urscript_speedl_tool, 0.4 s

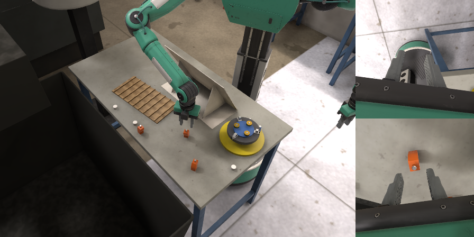R 37 1055 863, 0 100 0, 95 0 -31, 40. L 740 1016 827, 0 100 0, -92 0 -39, 35. Base. Camera 2023, 0 76 65, 100 1 0

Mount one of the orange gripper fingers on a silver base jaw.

speedl(in_tool([-0.001, -0.004, 0.024, 0.00, 0.00, -0.01]), a=5) # right
rq_move(161) # right
speedl(in_tool([0.000, -0.001, 0.001, 0.00, 0.00, 0.00]), a=5) # left
rq_move(173) # left
set_base([0.000, 0.000, 0.000])
